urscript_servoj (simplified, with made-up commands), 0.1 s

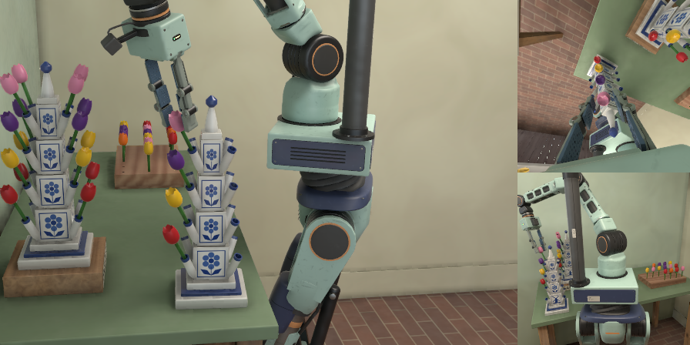R joints -40 36 40 79 -18 91 19, 216 426 379, -15 -28 -95, 89 -47 0, 42. Torso joints 425. Base. Camera -147 1579 643, 17 -94 -29, -98 -19 3
servoj([-0.6994, 0.6310, 0.7051, 1.3810, -0.3058, 1.5860, 0.3254])
rq_move(178)
set_torso([0.425])
set_base([0.000, 0.000, 0.0000])

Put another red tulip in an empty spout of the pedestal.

servoj([-0.7036, 0.6336, 0.7043, 1.3642, -0.3061, 1.5994, 0.3239])
